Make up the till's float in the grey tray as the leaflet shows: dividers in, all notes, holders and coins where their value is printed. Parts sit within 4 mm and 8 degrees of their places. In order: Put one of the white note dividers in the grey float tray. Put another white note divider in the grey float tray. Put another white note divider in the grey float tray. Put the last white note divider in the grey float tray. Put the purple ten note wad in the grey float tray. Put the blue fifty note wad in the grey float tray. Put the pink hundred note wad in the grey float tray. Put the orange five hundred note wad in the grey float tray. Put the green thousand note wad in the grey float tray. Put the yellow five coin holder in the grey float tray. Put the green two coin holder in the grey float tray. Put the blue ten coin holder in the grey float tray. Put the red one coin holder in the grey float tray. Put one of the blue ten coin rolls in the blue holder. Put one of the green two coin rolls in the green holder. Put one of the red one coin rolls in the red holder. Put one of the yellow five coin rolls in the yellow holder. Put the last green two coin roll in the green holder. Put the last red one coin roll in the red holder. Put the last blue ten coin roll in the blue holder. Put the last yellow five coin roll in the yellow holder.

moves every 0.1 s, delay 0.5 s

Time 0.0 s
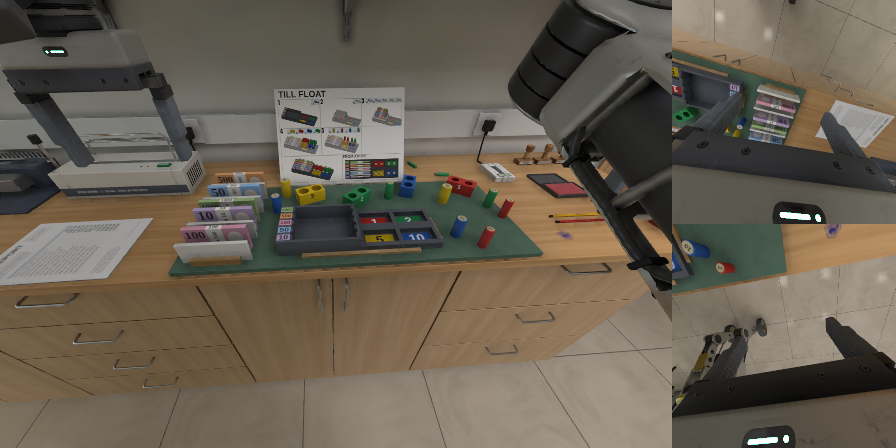C540 R618554333500600500599500514110e549504310 L434533324500600500401500486110e395489264

hold
B504500499
B515500498
B531500495
B545500493
B554500492
B559499491
B559499491
B554499491
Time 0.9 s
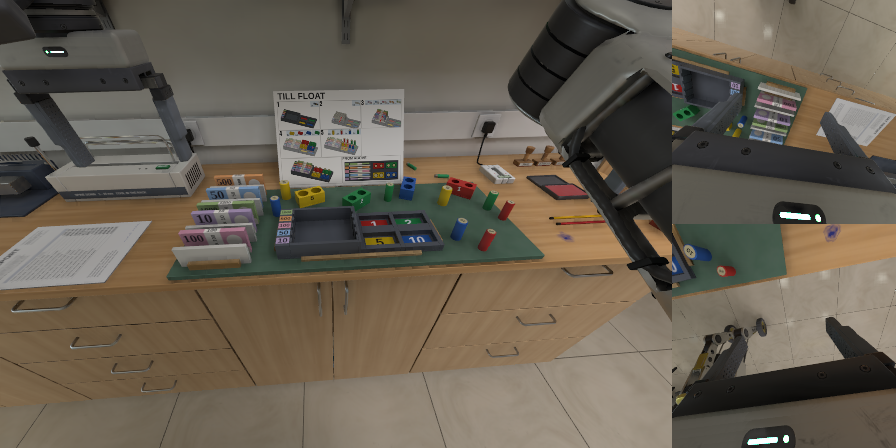C540 R618554333500600500599500514110e549504309 L434532324500600501401500486110e395489264

B546500493
B534500495
B519500497
hold
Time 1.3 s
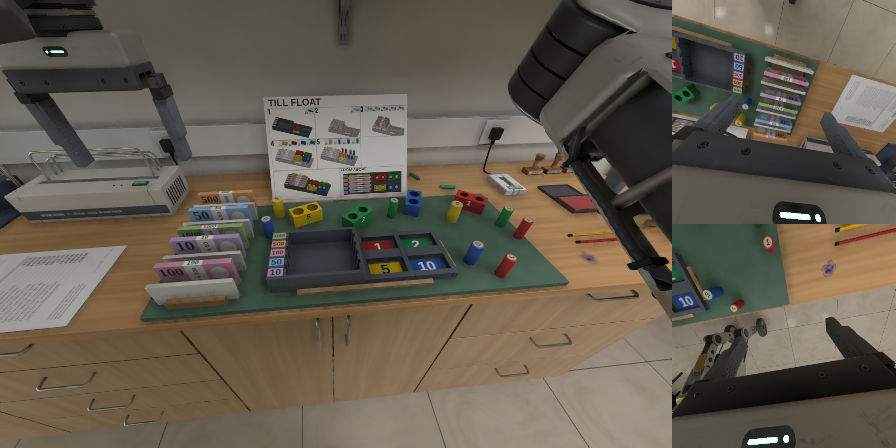C540 R618554333500600500599500514110e549504307 L434533324500600500401500486110e395489261

hold
hold
hold
hold
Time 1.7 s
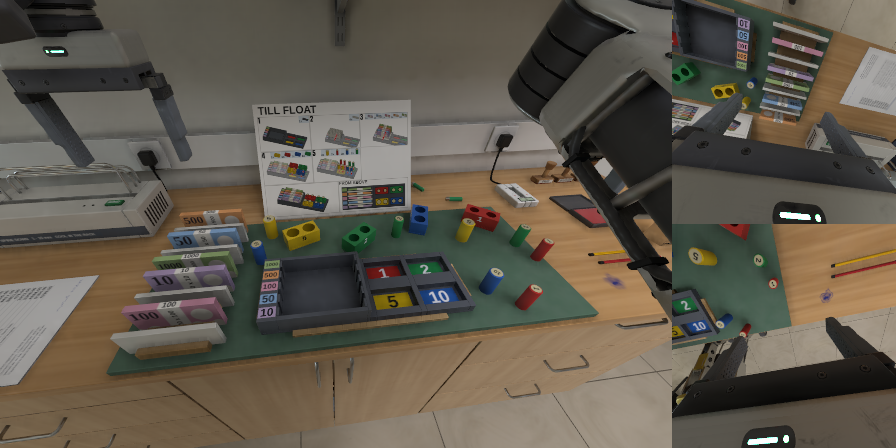C540 R618554332500600500599500514110e549504308 L434533324500600500401500486110e395489263

hold
hold
L500507495500508500460
L500515490500515500460
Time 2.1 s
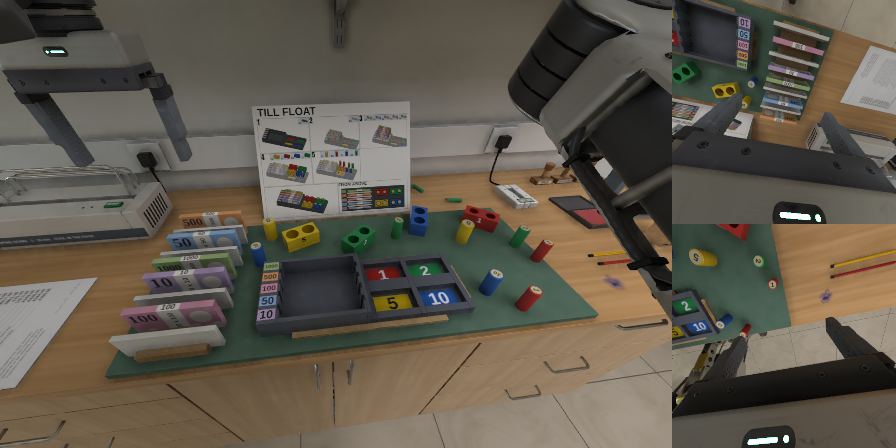C540 R618554333500600500599500514110e549504310 L434533324500600500401500486110e395489265

L499518488500518500460
L499518488500519500460
L500518488500519500460
L499518488500518500464
L499518487500518500500e491508493
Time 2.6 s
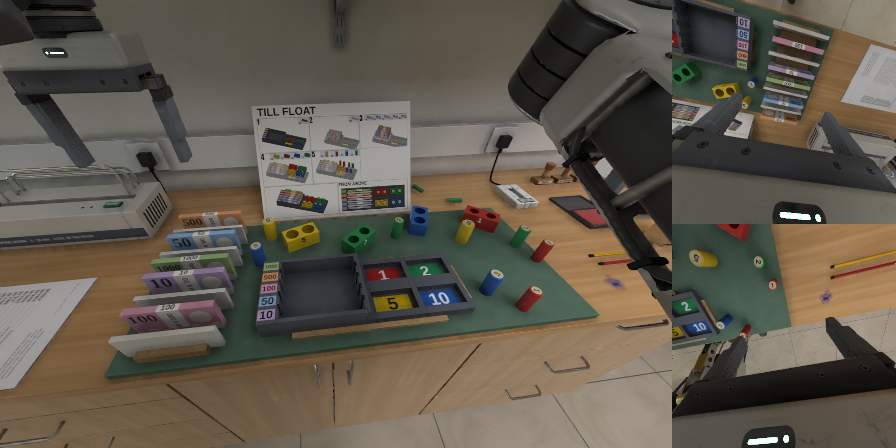C540 R618554333500600500599500514110e549504310 L434534323500600500400500491110e394490264

L499519488500519500500e492507494
L500518488500519500500
L500519488500518500500
L499519488500518500500
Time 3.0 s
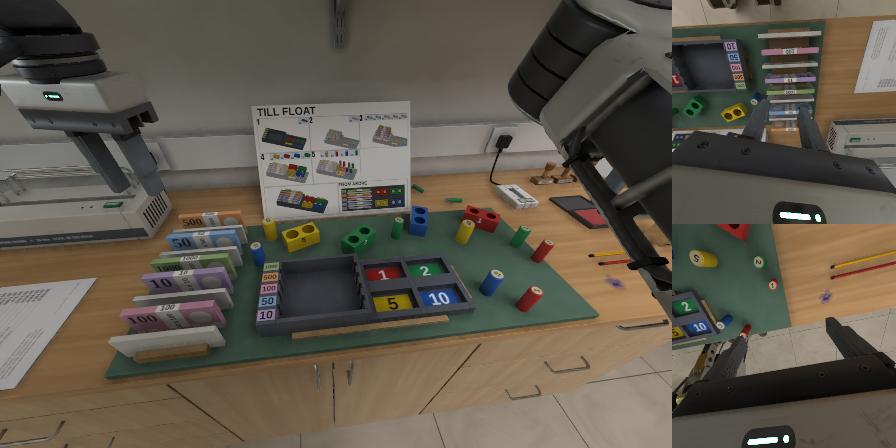C540 R618554333500600500599500514110e549504310 L434542318500600500402500518030e389495262

L499519488499518500500
L500519488499519500500
L500519488500519500500
L499519488500518500500
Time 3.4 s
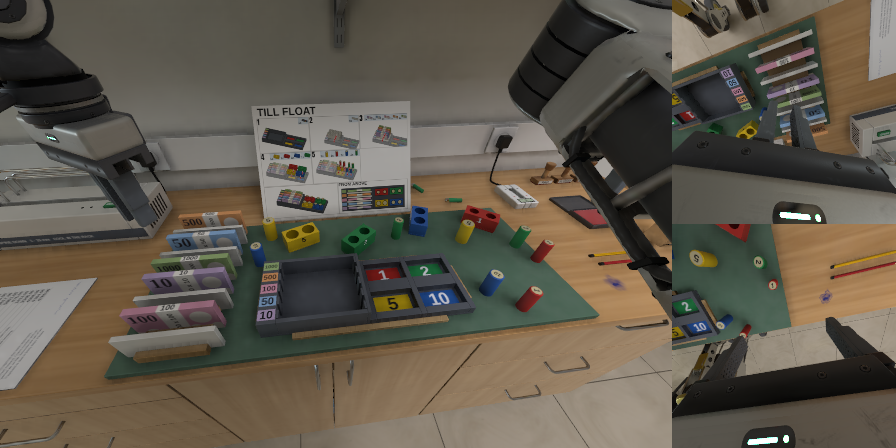C540 R618554333500600500599500514110e549504310 L434550313500600501410500544019e385498259

L499519488500518500500
L499520487500518500500e494507493
L500521487500518500500
L500521488500518500500
